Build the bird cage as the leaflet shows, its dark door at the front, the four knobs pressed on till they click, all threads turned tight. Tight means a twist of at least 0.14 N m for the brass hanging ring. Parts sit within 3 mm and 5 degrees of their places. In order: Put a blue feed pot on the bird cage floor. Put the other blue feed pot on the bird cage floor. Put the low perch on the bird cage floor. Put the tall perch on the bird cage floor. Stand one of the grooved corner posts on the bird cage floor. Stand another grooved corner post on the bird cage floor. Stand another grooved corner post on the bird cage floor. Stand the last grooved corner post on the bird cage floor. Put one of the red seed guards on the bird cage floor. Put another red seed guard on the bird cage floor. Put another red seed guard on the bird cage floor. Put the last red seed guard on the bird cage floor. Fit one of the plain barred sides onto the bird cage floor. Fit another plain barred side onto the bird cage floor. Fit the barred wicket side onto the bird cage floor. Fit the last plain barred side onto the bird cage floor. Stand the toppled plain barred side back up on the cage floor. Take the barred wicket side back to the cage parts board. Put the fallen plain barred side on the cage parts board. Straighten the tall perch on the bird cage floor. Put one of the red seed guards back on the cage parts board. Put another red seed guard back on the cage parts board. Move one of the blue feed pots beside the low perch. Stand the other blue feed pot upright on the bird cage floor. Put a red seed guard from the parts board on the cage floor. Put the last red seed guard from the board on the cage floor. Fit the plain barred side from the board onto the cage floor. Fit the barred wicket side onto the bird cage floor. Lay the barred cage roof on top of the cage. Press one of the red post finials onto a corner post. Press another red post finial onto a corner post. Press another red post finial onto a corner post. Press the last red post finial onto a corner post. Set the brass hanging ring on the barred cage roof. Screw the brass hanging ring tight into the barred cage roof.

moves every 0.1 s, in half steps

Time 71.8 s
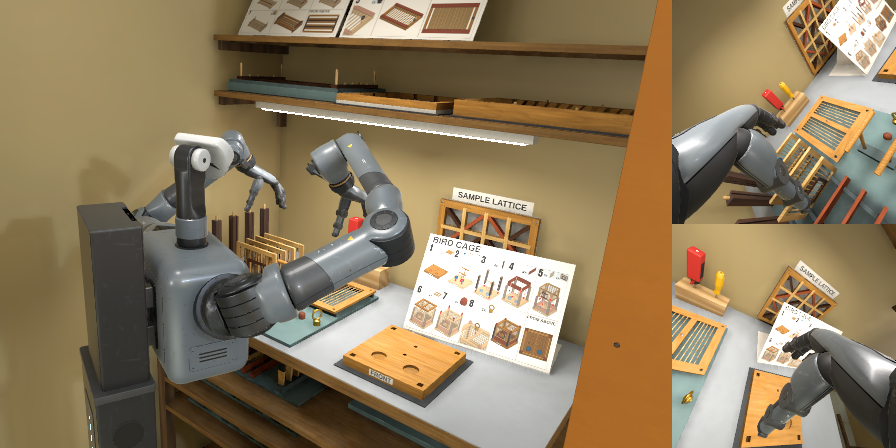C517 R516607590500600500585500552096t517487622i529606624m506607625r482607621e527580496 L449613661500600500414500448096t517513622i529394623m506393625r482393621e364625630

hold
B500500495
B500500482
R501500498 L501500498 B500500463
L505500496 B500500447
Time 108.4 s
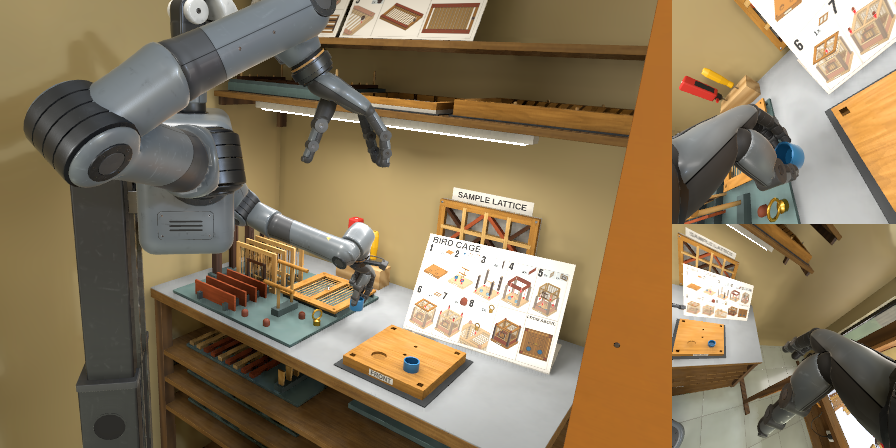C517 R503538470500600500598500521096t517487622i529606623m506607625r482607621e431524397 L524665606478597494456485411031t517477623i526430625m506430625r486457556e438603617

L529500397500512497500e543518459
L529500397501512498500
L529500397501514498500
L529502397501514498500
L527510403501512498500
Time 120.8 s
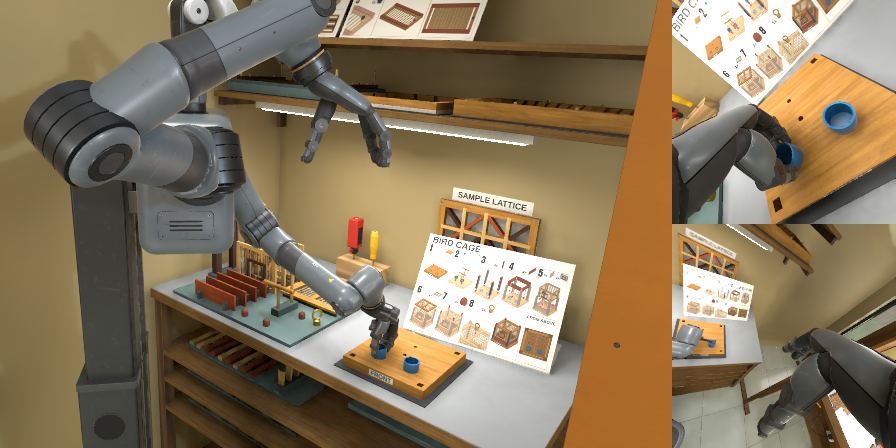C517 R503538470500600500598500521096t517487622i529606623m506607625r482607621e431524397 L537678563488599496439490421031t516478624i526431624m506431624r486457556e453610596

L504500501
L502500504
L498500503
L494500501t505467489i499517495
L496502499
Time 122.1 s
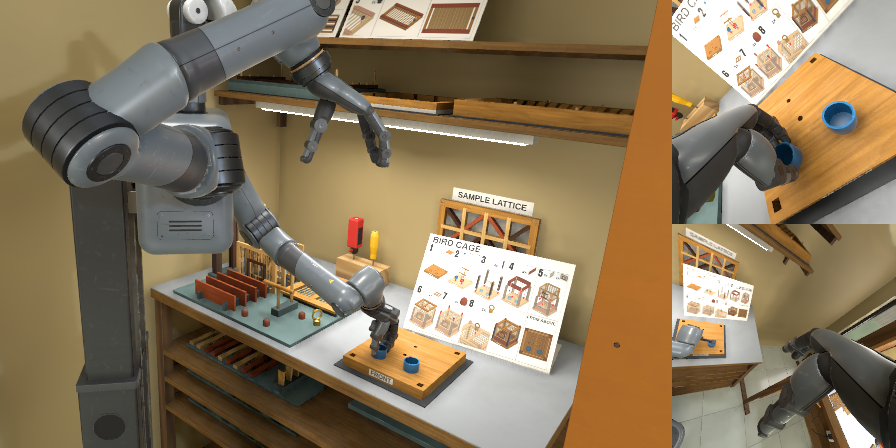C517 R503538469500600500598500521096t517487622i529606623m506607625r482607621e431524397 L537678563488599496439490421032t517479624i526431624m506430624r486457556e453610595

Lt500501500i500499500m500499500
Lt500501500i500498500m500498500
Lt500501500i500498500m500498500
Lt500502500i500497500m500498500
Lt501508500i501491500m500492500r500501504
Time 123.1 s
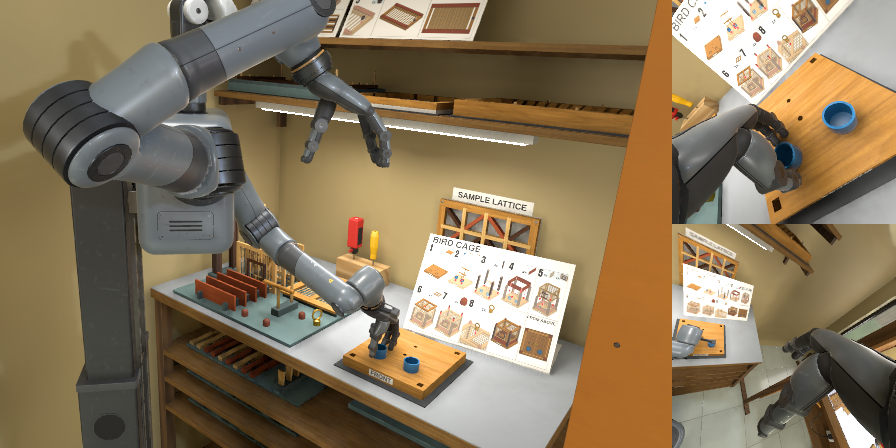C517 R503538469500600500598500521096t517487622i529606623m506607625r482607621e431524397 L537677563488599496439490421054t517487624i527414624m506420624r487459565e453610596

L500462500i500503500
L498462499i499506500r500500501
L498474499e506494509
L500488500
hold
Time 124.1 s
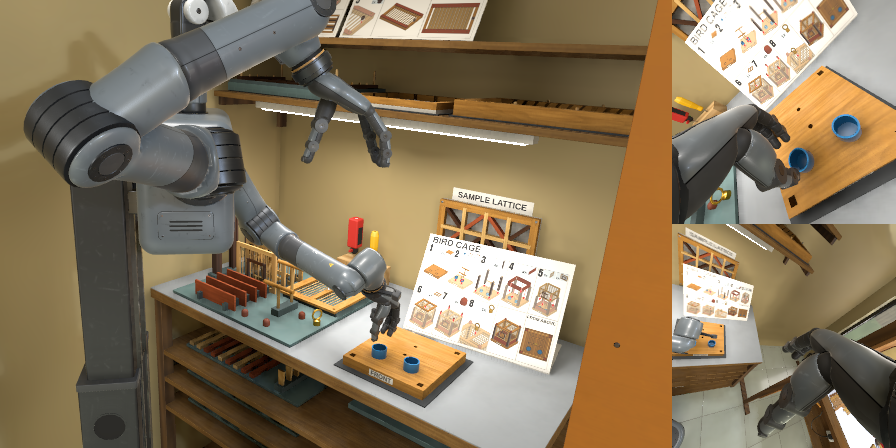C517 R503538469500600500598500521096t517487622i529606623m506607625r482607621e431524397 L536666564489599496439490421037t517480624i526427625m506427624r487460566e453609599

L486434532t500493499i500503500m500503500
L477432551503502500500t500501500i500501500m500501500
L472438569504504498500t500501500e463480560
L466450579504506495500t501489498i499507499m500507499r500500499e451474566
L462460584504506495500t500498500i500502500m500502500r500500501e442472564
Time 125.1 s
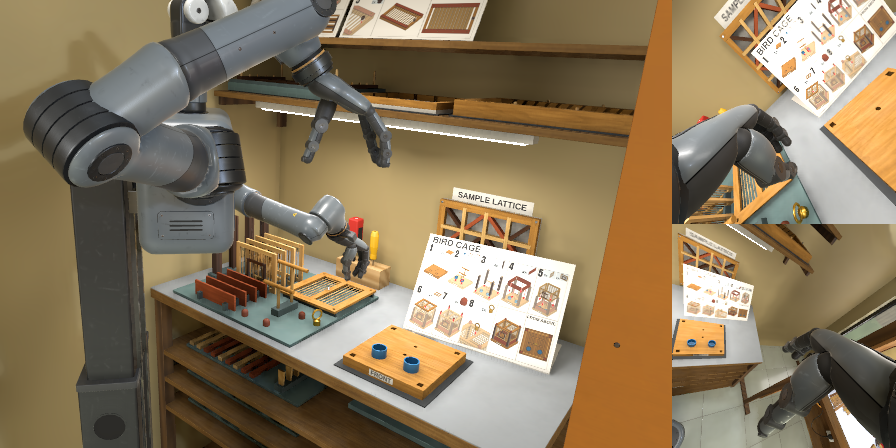C517 R503538470500600500598500521096t517487622i529606623m506607625r482607621e431524397 L516643605498600503428501430025t517474624i525432625m506432625r487460567e422592629

L442494584505516494500
L439496579505518494500
L436498577504518491500
L428500566504512491500
L417500551503506492500e420408498
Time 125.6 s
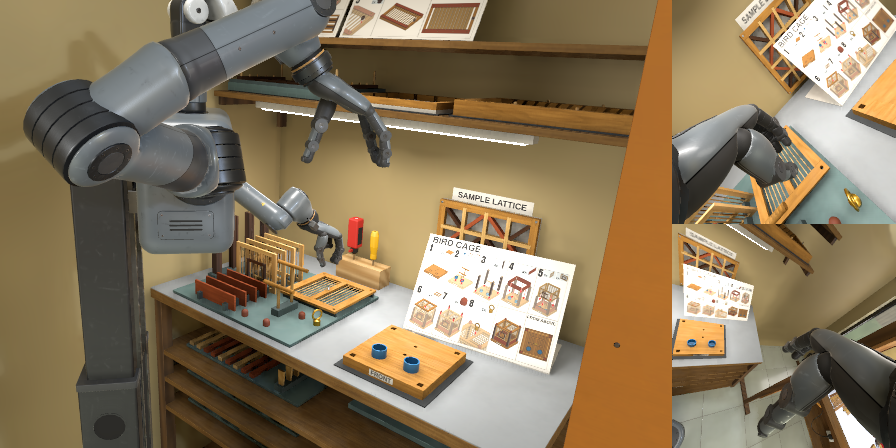C517 R503538470500600500598500521096t517487622i529606623m506607625r482607621e431524397 L498642626506600507420509441026t517474624i525432625m506432625r487460567e397567636

L408502534503498492500e420432480
L402504512503486492500e411468462
L399510495505476494500e411498449
L399516485505470494500e417512441
L413528480505470494500e433524443
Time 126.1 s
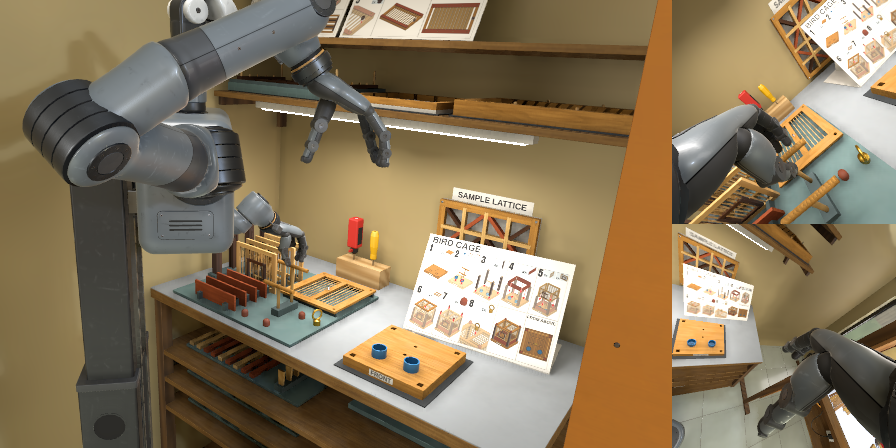C517 R503538469500600500598500521096t517487622i529606623m506607625r482607621e431524397 L472645626511599511431516429026t517474624i525432625m506432625r487460567e375559626

L432546482502474497500
L458552486501482498500
L484546495
L497530500
L500514500
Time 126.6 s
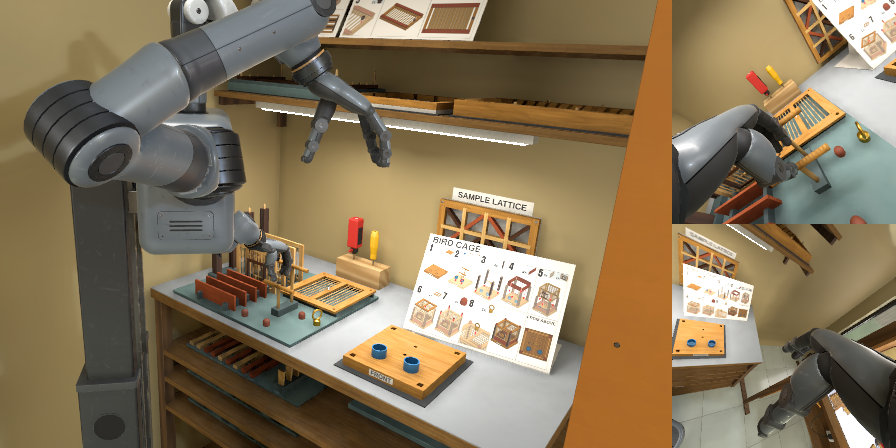C517 R503538470500600500598500521096t517487622i529606623m506607625r482607621e431524397 L464655624511598514439518423026t517474624i525432625m506432625r487460567e368567617

hold
hold
hold
hold
hold
L500518500
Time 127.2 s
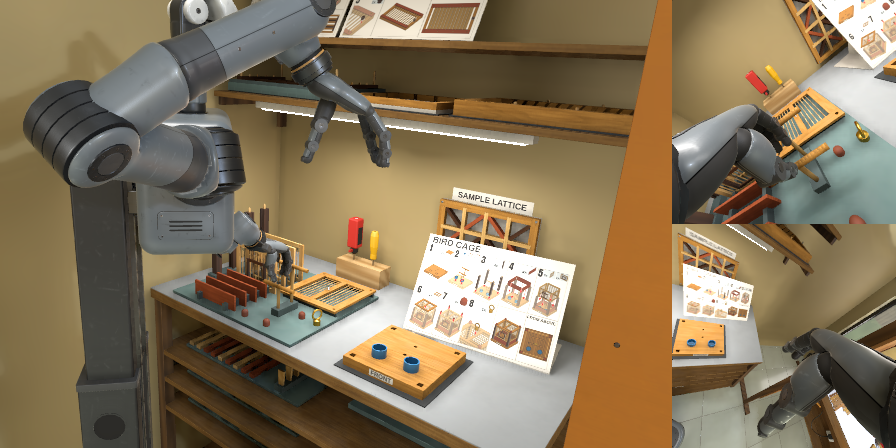C517 R503538470500600500598500521096t517487622i529606623m506607625r482607621e431524397 L464655624511598514439517423026t517474624i525432625m506432625r487460567e368568617

L498536499e510524497
L498540499
L500532500
L500518500
L500506500499500502500
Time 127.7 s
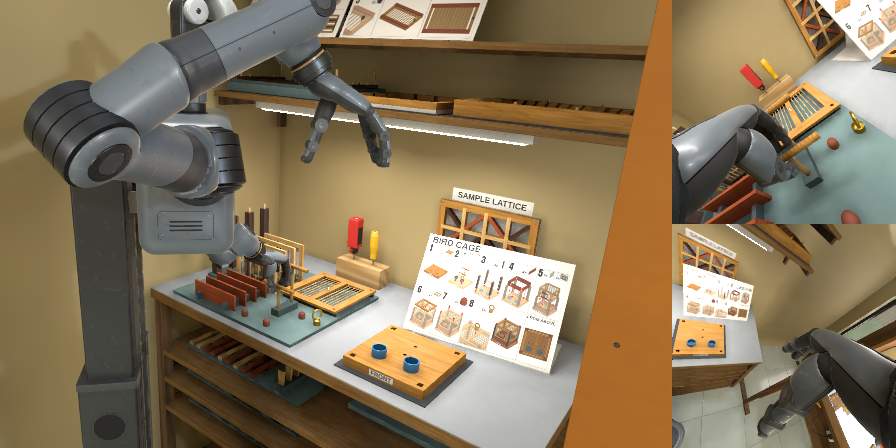C517 R503538470500600500598500521096t517487622i529606623m506607625r482607621e431524397 L464664623511598514439517423026t517474624i525432625m506432625r487460567e370573616

hold
hold
Lt500496500i500504500m500503500
Lt500494500i499507500m500506500
Lt500494500
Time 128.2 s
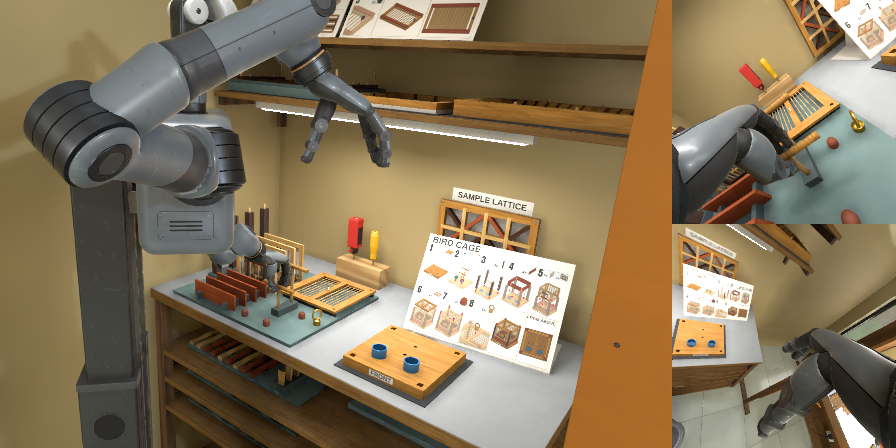C517 R503538470500600500598500521096t517487622i529606623m506607625r482607621e431524397 L464664623510599513439517423017t517470624i525437625m506436625r487460567e370573616

Lt500495500i499507500m500506500
Lt500495500i499507500m500506500
Lt500495500i499507500m500506500
Lt500500499i500503499
Lt501487496i499508497m500505497r500500498
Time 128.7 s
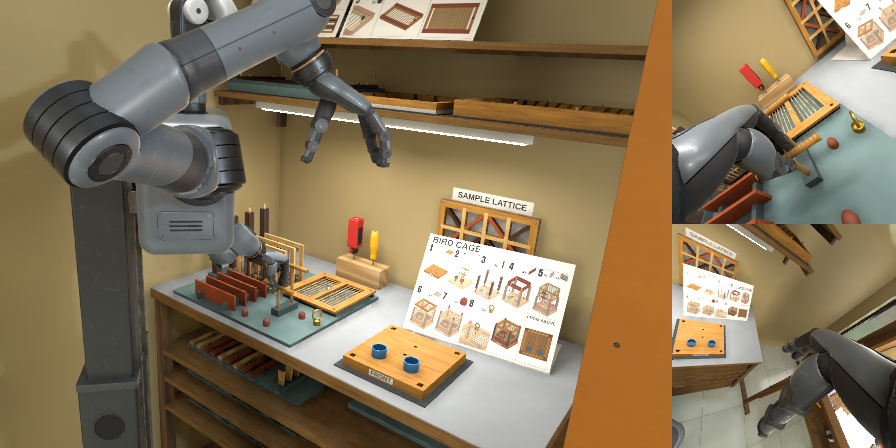C517 R503538469500600500598500521096t517487622i529606623m506607625r482607621e431524397 L464664623510599513439517423009t517468624i524443625m506443626r487460567e370573616

Lt503474489i499513494m500510494r500500497
Lt505465484i499517493m500514492
Li499517492r500500497
Li499518492r500500497
Lr500500497
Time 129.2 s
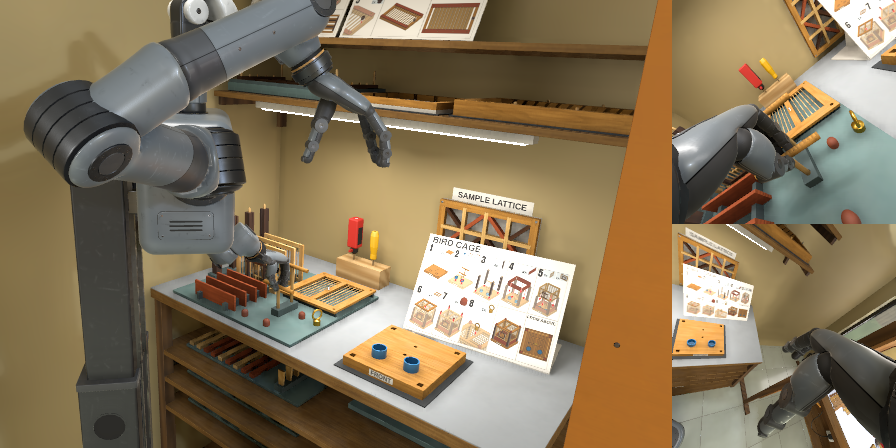C517 R503538470500600500598500521096t517487622i529606623m506607625r482607621e431524397 L464664623510599513439517423006t516465623i524443625m506443624r487460562e370573616

Lr500500497
hold
L500496500m500515492r500500497
L500480500
L500462497
L508456489r500499499e502478511
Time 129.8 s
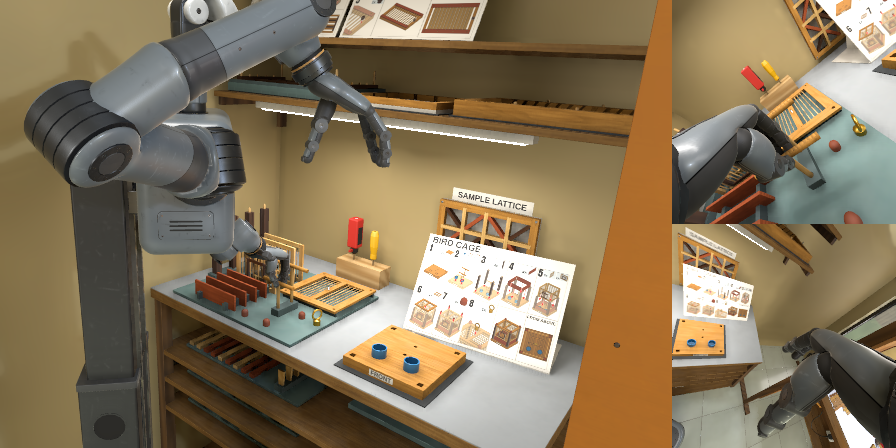C517 R503538470500600500598500521096t517487622i529606623m506607625r482607621e431524397 L464659623510599513439517423006t516465623i524443625m506443624r487460558e369571617

L523458479
L549470461
L569484444499498502500r500499499
L582490436
L583494435499498502500e573598489
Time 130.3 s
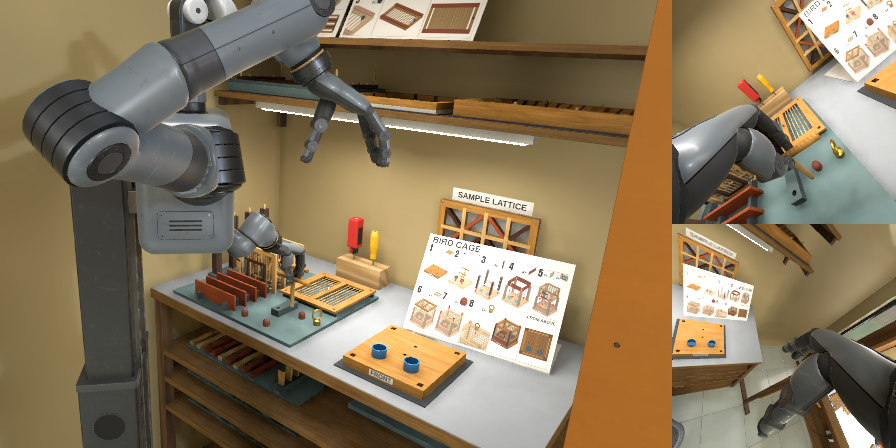C517 R503538470500600500598500521096t517487622i529606623m506607625r482607621e431524397 L478652612510599513439516422005t516465623i524443625m506443624r487458557e378583617

L584494433498498503500e584594485
L586490434
L588488438497500500500
L589488441
L589490444
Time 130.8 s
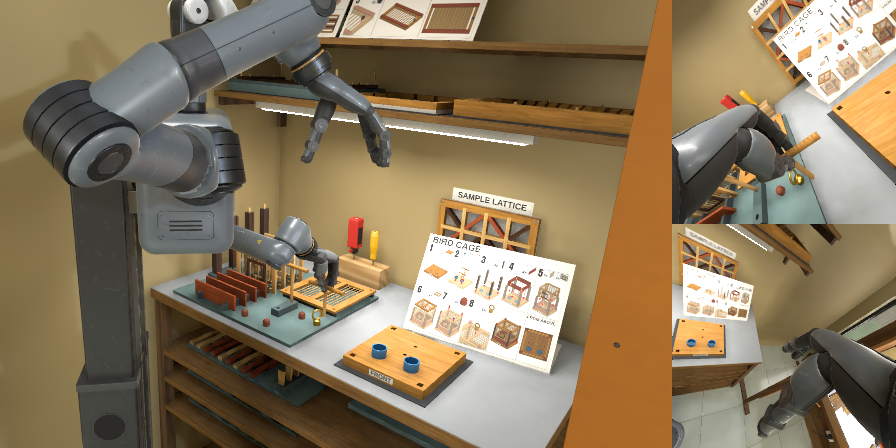C517 R503538470500600500598500521096t517487622i529606623m506607625r482607621e431524397 L502650594508599512440514421005t516465623i524443625m506443624r487458557e403607610

L591492445500498500500e603544465
L593498449e605532463
L594502450e600524460
L594506450e595514459
L594506450e594506458
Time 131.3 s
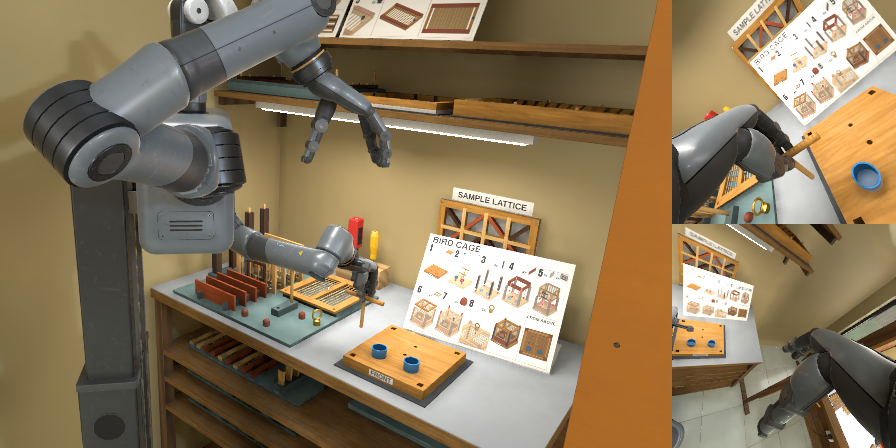C517 R503538470500600500598500521096t517487622i529606623m506607625r482607621e431524397 L528650580508599512441515421005t516465623i524443625m506443624r487458557e431615598

L593504449500502497500e591498455
L590502450501502496500e585492456
L582510454
L570522460501502498500
L541530475
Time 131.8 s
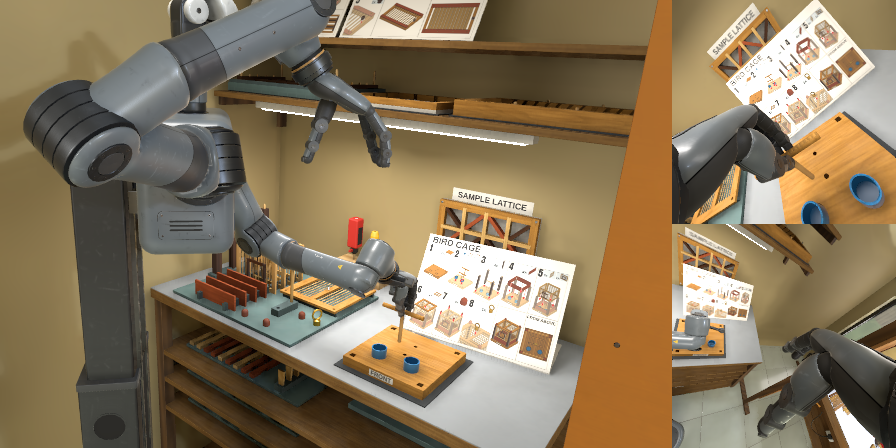C517 R503538469500600500598500521096t517487622i529606623m506607625r482607621e431524397 L552653566509599514440516422005t516465623i524443625m506443624r487458557e454613586

L513532492500500497500
L499522502
hold
hold
hold
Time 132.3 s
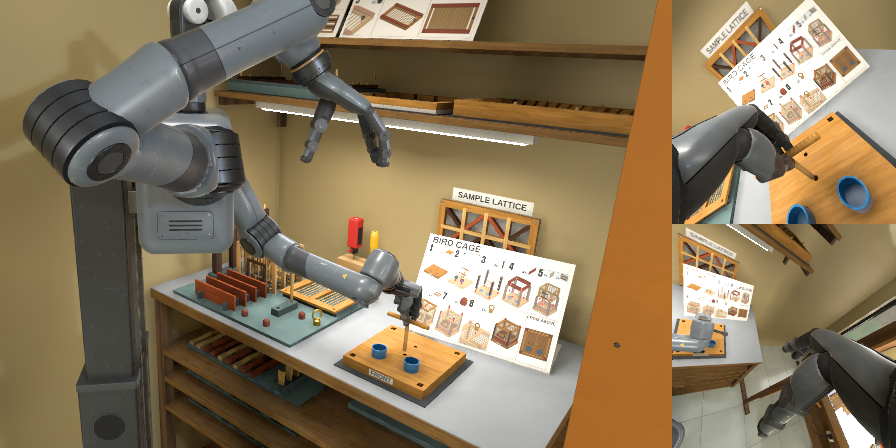C517 R503538470500600500598500521096t517487622i529606623m506607625r482607621e431524397 L554657565510599514440517422005t516465623i524443625m506443624r487458557e455613584

hold
L502508501e505496506
L502514501e510494510
L502512501e510494510
L502510501e507494508
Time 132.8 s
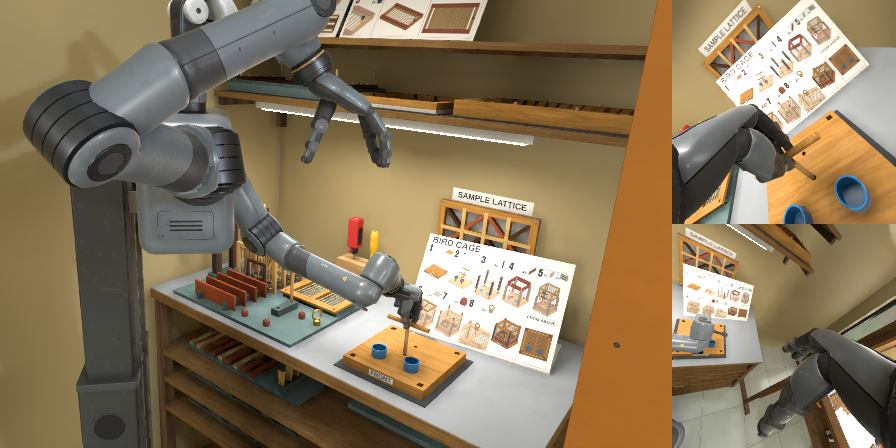C517 R503538470500600500598500521096t517487622i529606623m506607625r482607621e431524397 L554659565510599514440517422005t516465623i524443625m506443624r487458557e456612586

L502510501e504496505
L500512500
hold
hold
hold
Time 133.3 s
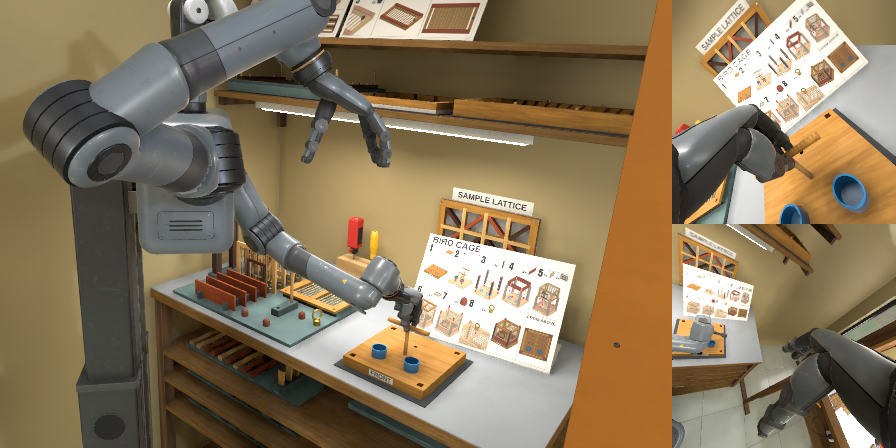C517 R503538469500600500598500521096t517487622i529606623m506607625r482607621e431524397 L554661565510599514440517422005t516465623i524443625m506443624r487458557e457611586

L497508500
L497518500
L500520500
L500516500500500497500
hold
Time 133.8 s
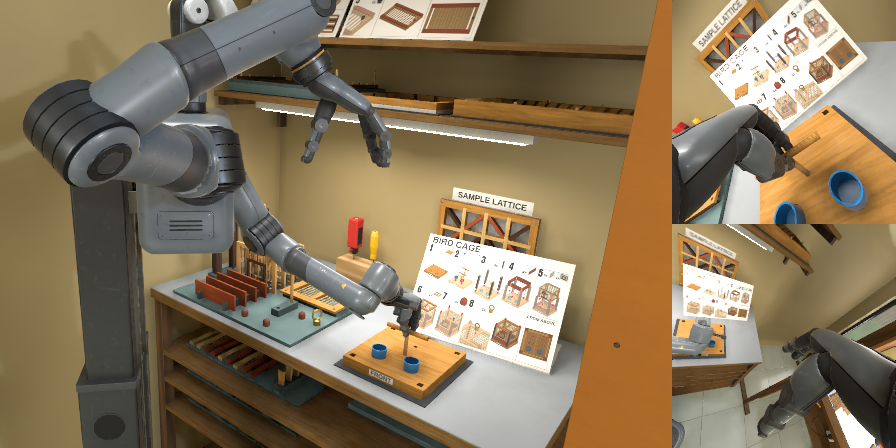C517 R503538469500600500598500521096t517487622i529606623m506607625r482607621e431524397 L554665565511598513440517422005t516465623i524443625m506443624r487458557e456612586

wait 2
L500504500
Lt504475490i499514494m500511494
Lt501491497i500505498m500504498
Lt500501500i500499500m500499500
Lt500501500i500499500m500499500
